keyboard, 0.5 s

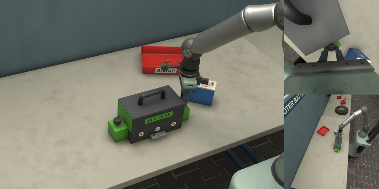R 218 994 1217, 0 100 0, -7 0 100, 24. Camera 1918, 4 63 78, 100 -6 0

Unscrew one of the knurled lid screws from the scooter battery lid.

> a4 w4 i1 q63 x5
